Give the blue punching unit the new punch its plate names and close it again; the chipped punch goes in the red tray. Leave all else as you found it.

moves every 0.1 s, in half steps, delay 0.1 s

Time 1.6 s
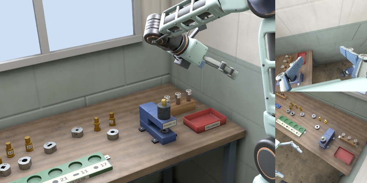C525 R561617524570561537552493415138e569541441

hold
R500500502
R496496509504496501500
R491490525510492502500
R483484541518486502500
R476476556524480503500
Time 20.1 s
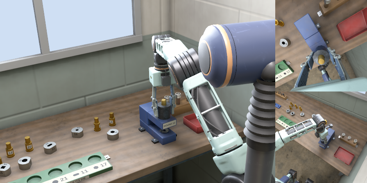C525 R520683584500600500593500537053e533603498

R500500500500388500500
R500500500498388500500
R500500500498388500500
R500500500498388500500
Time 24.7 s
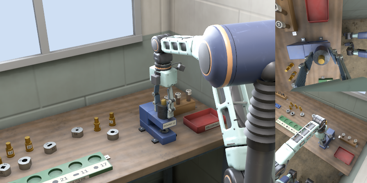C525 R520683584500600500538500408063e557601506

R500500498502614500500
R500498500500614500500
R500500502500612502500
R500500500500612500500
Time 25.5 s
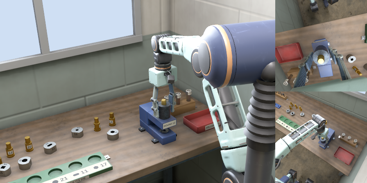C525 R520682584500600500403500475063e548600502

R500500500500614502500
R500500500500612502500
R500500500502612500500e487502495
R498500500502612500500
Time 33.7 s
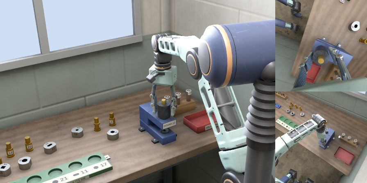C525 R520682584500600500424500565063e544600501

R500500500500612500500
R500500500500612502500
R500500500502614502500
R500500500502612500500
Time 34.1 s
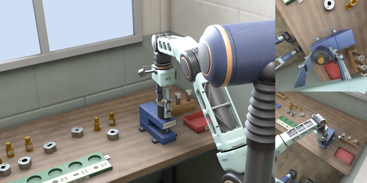C525 R520682584499600500489500599063e540600500

R500500500500612500500
R500500500500614500500
R500500500502612500500
R498500500502614500500
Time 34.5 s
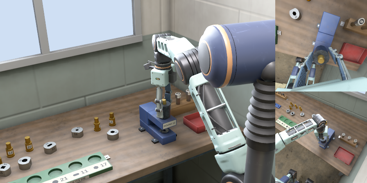C525 R520682584500600500574500567063e535602499

R500500500502608500500
R500500500500576500500
R500500500500538500479
R500500500500516500500
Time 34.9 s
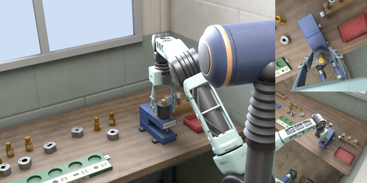C525 R520682585500600500597500526060e532603498

hold
hold
hold
hold
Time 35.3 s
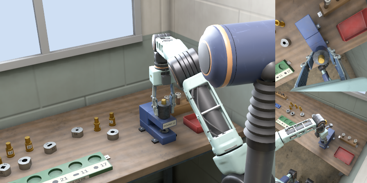C525 R520682585500600500597500524053e532603498

hold
hold
R500502500500452500500
R500502500498406500500
R500500500498390500500
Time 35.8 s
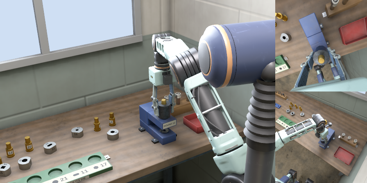C525 R520682584500600500583500555053e534602498

R500500500498388498500
R500502500500386500500
R502502500500386500500
R502502500498388500500
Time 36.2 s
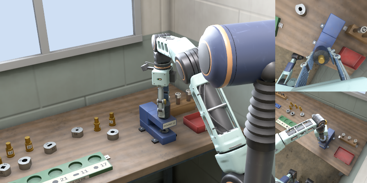C525 R520682584500600500514500599053e538601499

R502502500498386498500
R502502500498388498500
R502502502498386500500
R502502502498388500500
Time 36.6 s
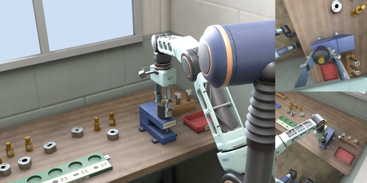C525 R520682584499600501426499568053e543599500

R502502502498388498500
R502502502498388498500
R500502502499388496500
R500502502499388496500
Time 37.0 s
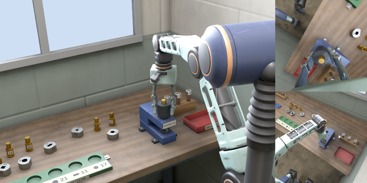C525 R520681584499600500400499500053e547599501

R500502502499388496500
R500502502501388496500
R500502502500386498500
R500502502500386498500
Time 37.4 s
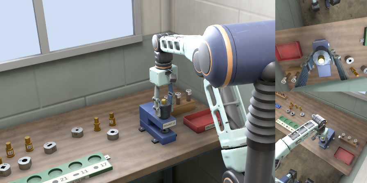C525 R520681584499600500434499425053e551600503

R498502502500388498500
R498502502500386498500
R498502502502388498500
R498502502502388500500e525504507
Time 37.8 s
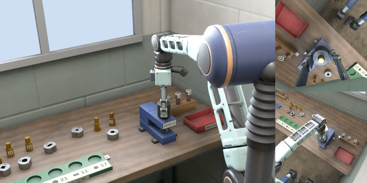C525 R520681584500600500512500401053e555600505

R498502500500388500500
R498502500500388500500
R498502500500388500500
R498502500500386500500
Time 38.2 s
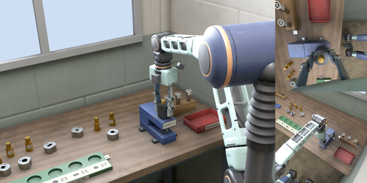C525 R520681584500600500582500443053e560602507

R500502500500386500500
R500502500498386498500
R500502500498394498500
R500502500500426498500
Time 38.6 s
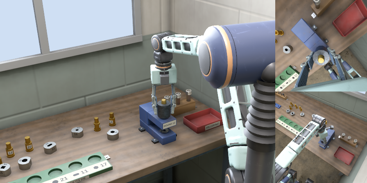C525 R520681584500600500597500523053e564603509

R500502498500460500500
R500496498498484500500
R500492500
R500492500500500500500
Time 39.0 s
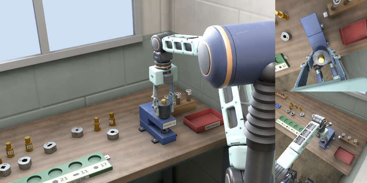C525 R520681584500600499591500541053e565604510

hold
hold
R500496500
R500494500
R500478500
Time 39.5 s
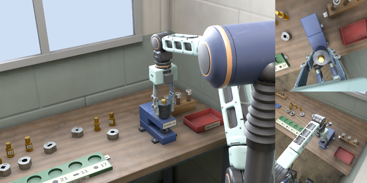C525 R520680584500600500591500541053e565603509

R500460500
R500434498
R498416498
R493410496
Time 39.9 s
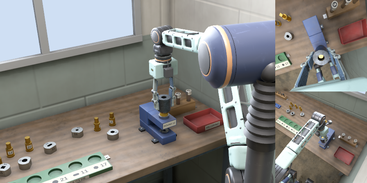C525 R520667584500600500591500541053e563602508

R483418492500504500500
R451450479500520500500
R417484468500538500500
R398506462500546498500
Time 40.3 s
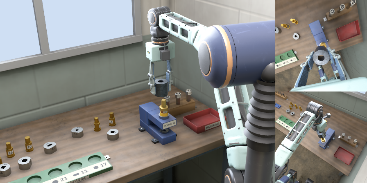C525 R512656581499600500595501531053e556603507

R396514460500546500500
R400524460500546502500
R405536464500548502500
R419556469502552500500
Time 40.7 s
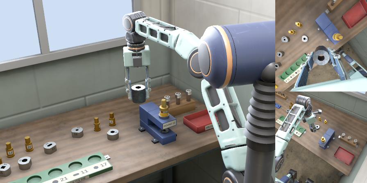C525 R488662572500600500600500492053e544605506

R434576474502556500500
R457592483500554502500
R475602493500550502500
R490606498500546502500e501510513
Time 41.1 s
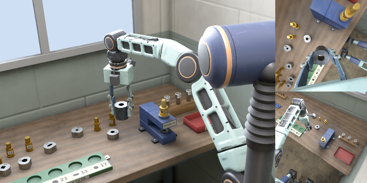C525 R477678568500600500590500457053e539607506

R500606500500544502500e501512515
R502602500500540502500e497516514
R500590498500532500500
R500564500502520500500
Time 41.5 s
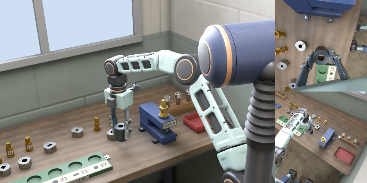C525 R477701568500600500572500431053e537610509

R502538500
R502518500500500500500
R502510500
R500504500
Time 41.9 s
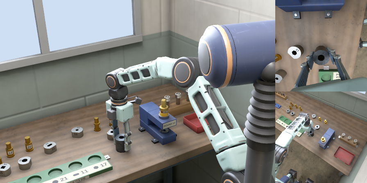C525 R477709568500600500568500427053e537612510

hold
hold
R500498500
hold
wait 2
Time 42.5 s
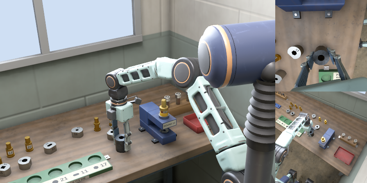C525 R477709568500600500568500427053e537612510

R500500500500500500517
hold
hold
hold
hold
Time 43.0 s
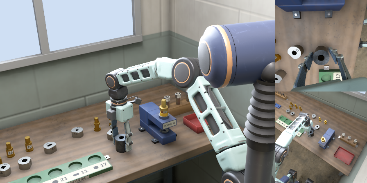C525 R477709568500600500568500427070e537612510

hold
R500494500
R500480498
R500458498500500500496
R500428500
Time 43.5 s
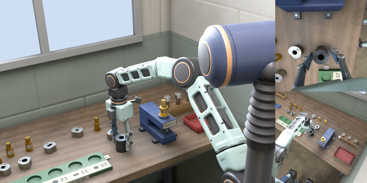C525 R477706568500600500568500427070e537610509

R502408500502510500495
R500406500507534504500
R498412500513552507497
R500414500514560509500
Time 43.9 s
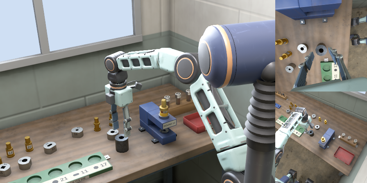C525 R477685568498600506551506414059e539603502

R502418500514560511500
R505426503512560513497
R513436507511558515494
R524444511511558517500
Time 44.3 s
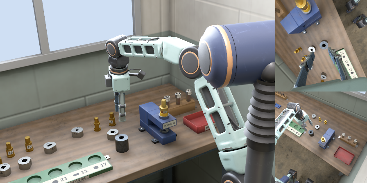C525 R478671568494599516512516402055e542595492

R536452512511560517500
R546462516510560519500
R555474520510558521495
R568482525510556522500
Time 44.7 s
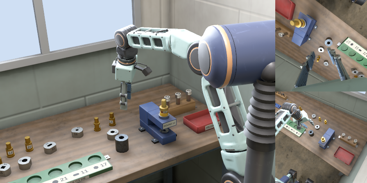C525 R486661571491596527466523409052e548588483

R576490528507556524497
R580496529507554526500
R582502530506554528497
R584502530508554528500
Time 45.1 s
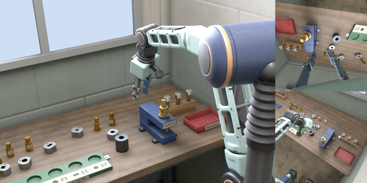C525 R505660578486591539424515437042e556583475

R576504526506552528500
R565510522505546526500
R548522516504532519500
R525540509502516511500
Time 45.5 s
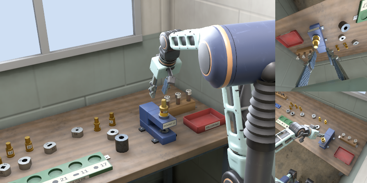C525 R518661583484587547407502464042e560582470

R509550504500504502497
R502546502500500498497
R500532500500500498497
R498516498
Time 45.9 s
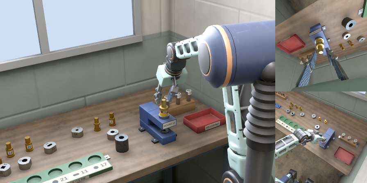C525 R520671584484586548405500468039e559582472

hold
R500500500
hold
hold
hold
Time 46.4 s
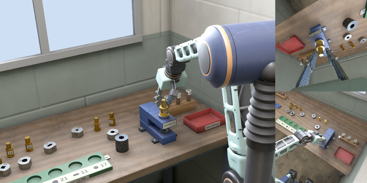C525 R520672583484586548405500468039e559582472

R500500500500498500470
hold
hold
hold
hold
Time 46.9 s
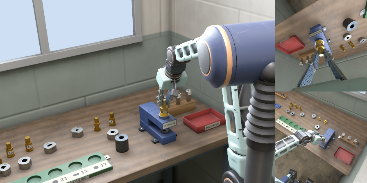C525 R520672584484586548406500467019e559582472

hold
R500494500
R500478500
R491464494
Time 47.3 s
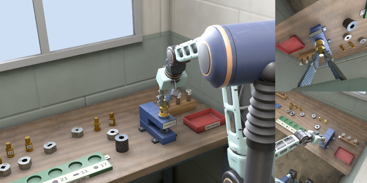C525 R520670584484586548406500467019e559582472

R474464476
R454474458500498500500
R437490440500496500500
R427508431500494502500
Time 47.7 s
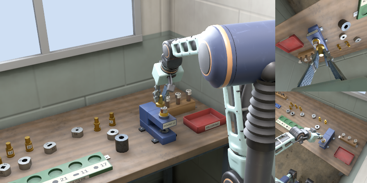C525 R512665575483586548406500466019e559581466

R430536434500494502500
R443560449498494500500
R462584467498494500500
R481598484500494502500
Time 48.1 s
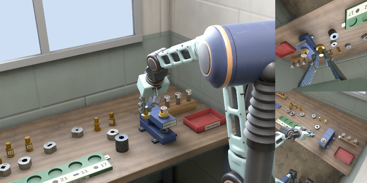C525 R499677564481586547408500462019e557581465

R495606493500494502500
R500602498500494500500
R500592500500496500500
R500576498
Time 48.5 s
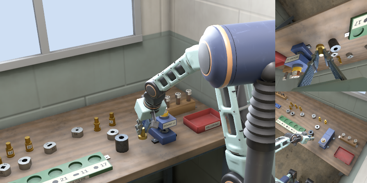C525 R498697563479586546409500459019e551584474

R500550498500498500500
R500530498
R500514500
R500506500
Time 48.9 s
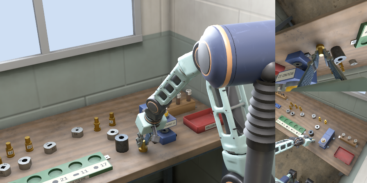C525 R498707563478586546409500458019e547586478

R502504500
hold
hold
R500500500
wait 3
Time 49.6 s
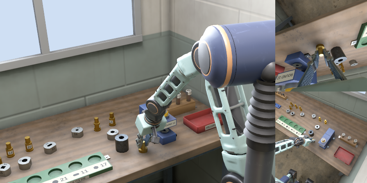C525 R498707563478586546409500458019e547586478

R500500500500500500523
hold
hold
hold
hold
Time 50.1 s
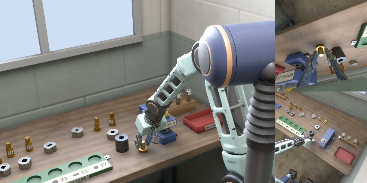C525 R498707563478586546409500458042e547586478

hold
R500498500
R500484500
R502464500
R502434500500502500500
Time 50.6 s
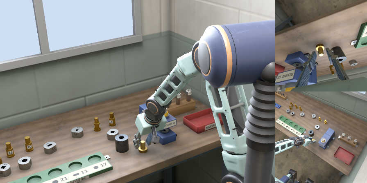C525 R499704563478586546409500458042e549585476

R500414500500504500500
R500400500502508500500
R503394505504510501500
R516398514506510501500
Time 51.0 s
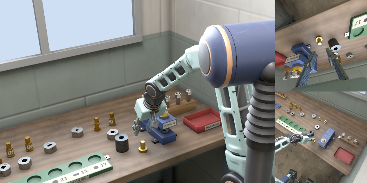C525 R499686563480586548408500461042e555581466

R531410529506512501500
R553442548504512503500
R568472563504512503500
R577494571506512501500
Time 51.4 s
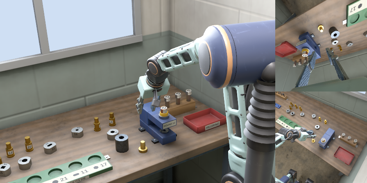C525 R507669571483584552405500469042e559580463

R568508563506508501500
R548526545504506501500
R528540524
R511542508
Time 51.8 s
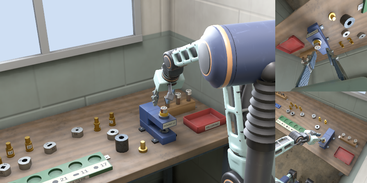C525 R520673583485582555403499475042e559582469

R504532503
R500518500
hold
R500500498
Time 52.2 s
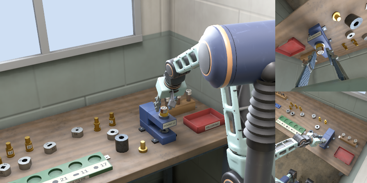C525 R520678583485582556403500475042e558582471

hold
hold
R500500498
R503500496500500500467
hold
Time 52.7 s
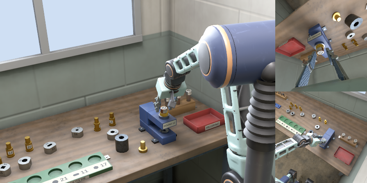C525 R521678583485582556403500475042e558582470

hold
hold
hold
hold
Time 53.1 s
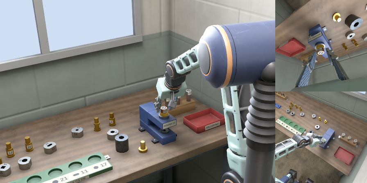C525 R521678583485582556403500475037e558582470

hold
hold
hold
hold
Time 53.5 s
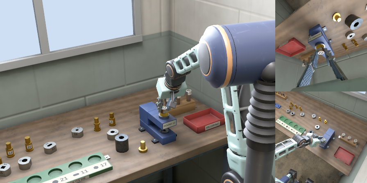C525 R521678583485582556403500475027e558582470

R500496500
R500480498
R500460500
R500440500
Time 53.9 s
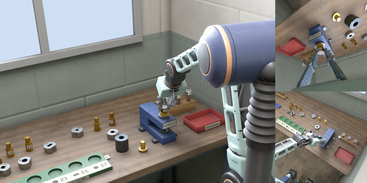C525 R521674582486582555403500475027e559581469

R500428500
R500420500500500498500
R504424501502494492500
R516438512503476476500
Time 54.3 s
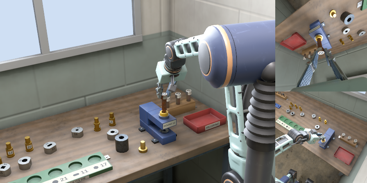C525 R521657583487583555404505471027e560580465

R532456523504460460500
R554482542502454453500
R570500554500452451500
R580510558498450451500
